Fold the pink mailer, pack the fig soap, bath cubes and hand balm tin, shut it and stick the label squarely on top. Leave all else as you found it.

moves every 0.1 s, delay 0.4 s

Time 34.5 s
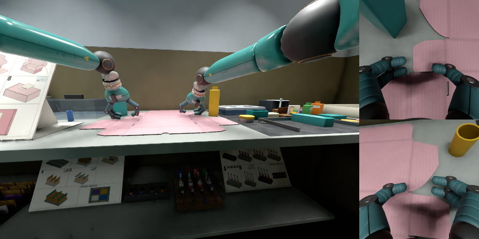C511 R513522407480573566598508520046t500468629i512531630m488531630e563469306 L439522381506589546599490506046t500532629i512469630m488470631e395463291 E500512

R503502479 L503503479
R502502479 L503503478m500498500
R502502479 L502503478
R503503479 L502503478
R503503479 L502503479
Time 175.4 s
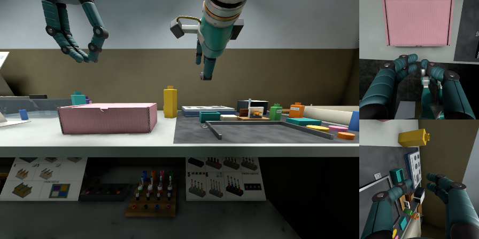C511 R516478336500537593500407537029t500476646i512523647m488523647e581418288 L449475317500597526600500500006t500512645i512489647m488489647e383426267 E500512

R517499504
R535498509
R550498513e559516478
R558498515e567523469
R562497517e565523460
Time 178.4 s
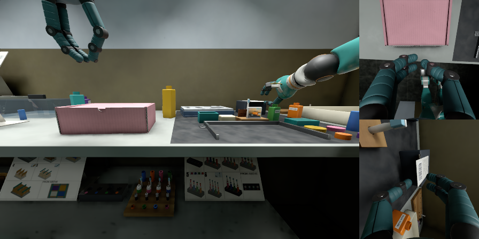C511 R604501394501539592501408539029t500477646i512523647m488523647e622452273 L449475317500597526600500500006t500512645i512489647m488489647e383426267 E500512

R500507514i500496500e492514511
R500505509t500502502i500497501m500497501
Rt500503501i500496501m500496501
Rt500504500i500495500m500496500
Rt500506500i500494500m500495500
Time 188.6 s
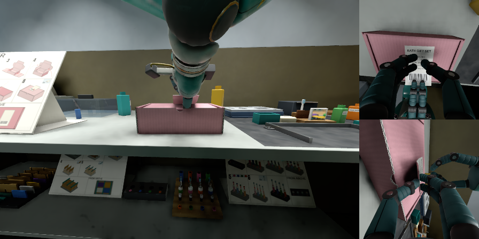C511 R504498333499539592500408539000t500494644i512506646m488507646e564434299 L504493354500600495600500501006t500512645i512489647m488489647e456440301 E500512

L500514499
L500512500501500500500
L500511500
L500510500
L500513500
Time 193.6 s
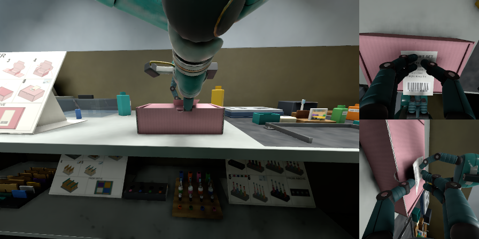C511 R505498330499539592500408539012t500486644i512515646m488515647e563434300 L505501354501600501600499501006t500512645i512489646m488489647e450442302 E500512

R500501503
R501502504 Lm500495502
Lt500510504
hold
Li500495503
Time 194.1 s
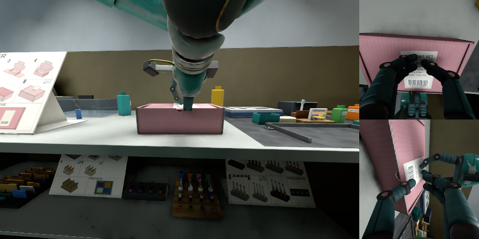C511 R504497330499539592500408539014t500484645i512515646m488515647e563433300 L505501354501600501600499501006t500512645i512489646m488489647e450442302 E500512

hold
R503497500499501501500t500493500i500507500m500506499 L500512499
R510488496496503506500t500485500i500516500m500515499 L500510497i500494502
R519481493492506512500t500483500i500517500m500517500 L501509492
R530479495488509517500 L502509486t500509503
R536479498486511521500 L502509482
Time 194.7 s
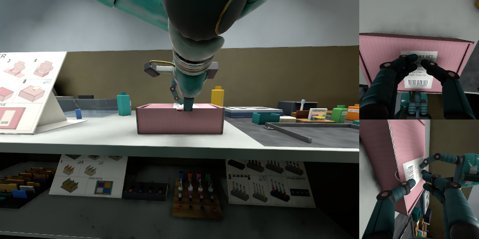C511 R505498330500539592500408539014t500484645i512515646m488515647e564433300 L505501354501600501600499501006t500512645i512489647m488489647e450442302 E500512

R536481500485513522500 L501510481t500506501m500497500
R534483500485515520500e551495471 L501510481t500504501m500498500
R532484502485517519500e540495471 L501510481t500503501i500500501
R529485503485519518500 L501510481t500498499i500503499m500503499
R527487504484520516500 L501510481t500492498i500507498m500507498
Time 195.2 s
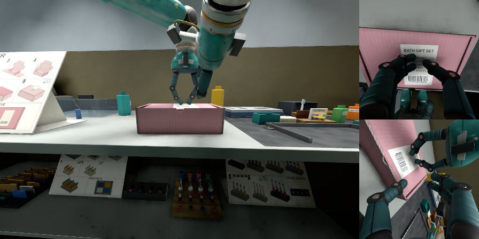C511 R519488327499556583532422553049t500466645i512532646m488532647e591429290 L505501349501600502600499501013t500516647i512485648m488486648e445439302 E500512

R526488505484521514500 L501510482t500492497
R526489505485521514500 L502509483498502500500
R526489505485521514500 L501508487498503500500
R526490505485521514500 L500507493498504500500t500502501i500497501m500497501
R524490505487519513500 L500506497498505501500t500508502i500491502m500492502
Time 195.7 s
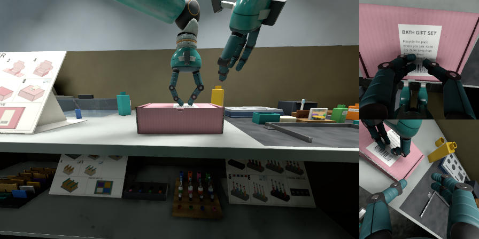C511 R535480328502578563572455553050t500466645i512533646m488533647e608428277 L505501340500600502600500501007t500512645i512488646m488489646e441436301 E500512

R520492504489515510500 L500506499499506501500t500510503i500489502m500490502
R514495502492511507500 L500506500499506500500t500513503i500487503m500488502
R506498502496506503500 L499507500499506500500t500514503i500486503m500486502
L499507501499506501500t500515503i500486503m500486502
R500501501 L499507501499506501500t500516502i500484502m500486502
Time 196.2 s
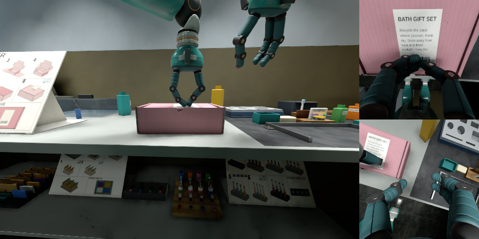C511 R548474330500592539595488528050t500466645i512533646m488533647e614429272 L506502336500600501600500495001t500510643i512492644m488491645e440436301 E500512

R500501501500500500500 L499508501499504501500t500516502i500484502m500487501
L498508502499501501500t500513501i500485501m500489501
L498508505499495501500t500510501
L498508508499487500500t500500501i500498501m500500501
L498508511499484500500t500486497i500511498m500510498
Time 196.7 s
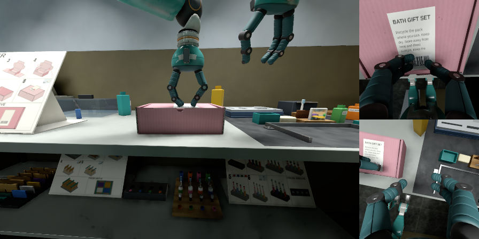C511 R551473330499594534598494521050t500466645i512533646m488533647e615430271 L506502337501600501599500484028t500524645i512479646m488477646e440437301 E500512

L498508513500486501500t500475493i500519496m500519496
R500501501 L498508514500491501500t500473490i500520494m500521494e509502501
L499506515500494500500t500483494i500513497m500514496
L500503516500495500500t500514506i500489505m500490504
L499502516500496500500t500521508i500480507m500481506
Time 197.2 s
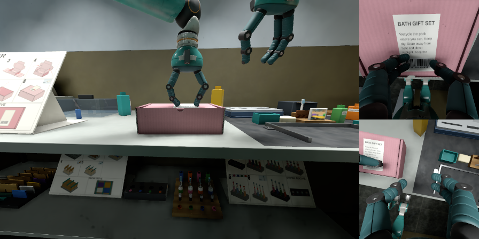C511 R551473330498594534598494521050t500466645i512533646m488533647e615430272 L505502340501600500600499501030t500524644i512477645m488476645e442438301 E500512

L498502517500496500500i500477507m500478506
L498505517500496500500t500514504i500481505m500483504
L498507518499496501500t500510503i500484504m500488504
L498507518499496501500t500507502i500487503m500492503
L498508516500496500500
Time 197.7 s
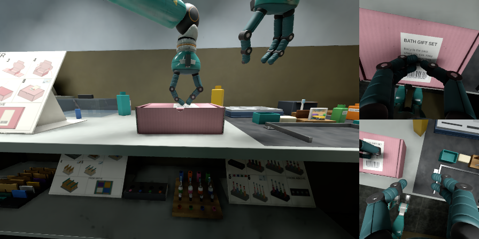C511 R551473330498594534598494521050t500466645i512533646m488533647e615430271 L505502348501600500599499512018t500518643i512483645m488481645e446439302 E500512

L498509510i500494502m500498501
Li500498501m500501500
Lt500500501i500500501m500502500
Lt500499500i500501500m500504499
L498503503t500498500i500502500m500505499
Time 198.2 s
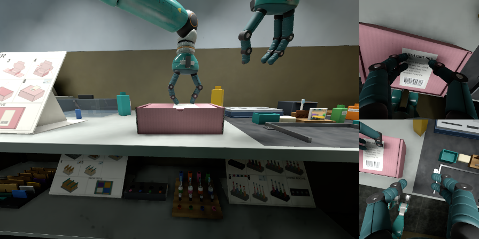C511 R551473330498594534598494521050t500466645i512533646m488533647e615430271 L505501355500600500598500519043t500529646i512468648m488468648e453442302 E500512

L498488502i500504500m500506499
L494472496501501500500t500507499i500495499m500495499
L483464485504504501500t500507499i500496499m500494499
L470469477507507501500t500505499
L462477473508508501500
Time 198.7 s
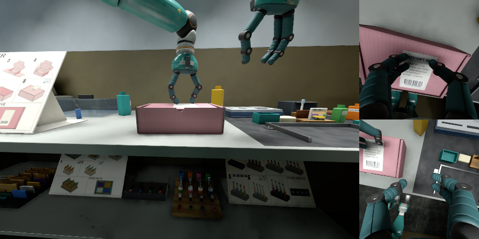C512 R551473330498594534598494521050t500466645i512533646m488533647e615430271 L504499355500600500598500519039t500528646i512470648m488473647e452441301 E500512

L458482470508508502500
L456482468509509503500e442477475
L455482467509510503500e443481470
L454482467509510502500i500501500e445487467
R500500500 L456484469509509502500
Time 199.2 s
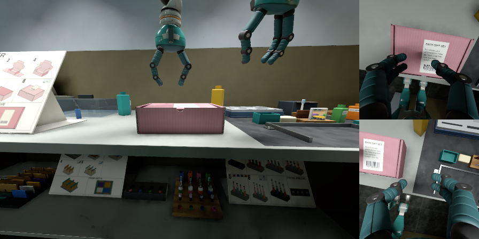C511 R551473330498594534598494521050t500466645i512533646m488533647e615430271 L488484344498599513600501508050t500534645i512466647m488467646e427426295 E500512

L463486474507508502500
L473490480505506502500e468509481
L486494489e483509492
hold
L500500501500500501500
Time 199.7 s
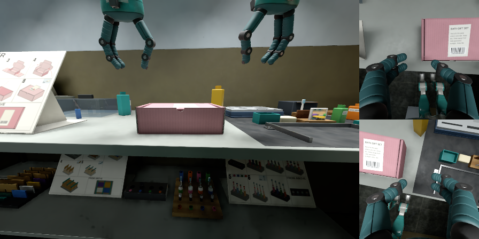C511 R551473330498594534598494521050t500466645i512533646m488533647e615430271 L465474328499595532599504491050t500534645i512467647m488467646e398421277 E500512

hold
hold
hold
hold
hold
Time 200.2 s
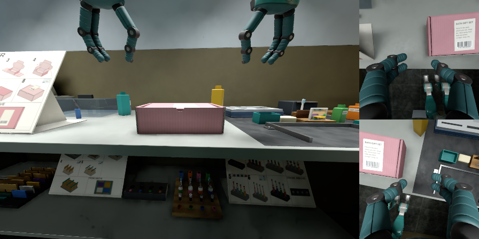C511 R551473330498594534598494521050t500466645i512533646m488533647e615430271 L461473325498594534599506488050t500534645i512467647m488467646e393423275 E500512

hold
hold
hold
hold
hold
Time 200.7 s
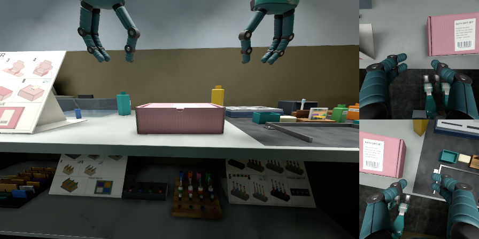C511 R551473330498594534598494521050t500466645i512533646m488533647e615430271 L461473325498594534599506488050t500534645i512467647m488467646e394423275 E500512

hold
hold
hold
hold
hold
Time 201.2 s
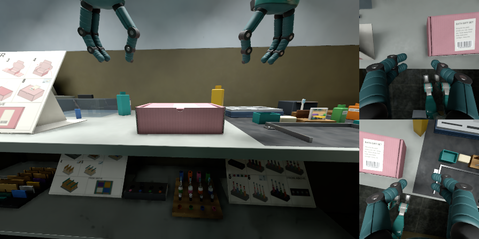C511 R551473330498594534598494521050t500466645i512533646m488533647e615430271 L461473325498594534599506488050t500534645i512467647m488467646e394423275 E500512

done
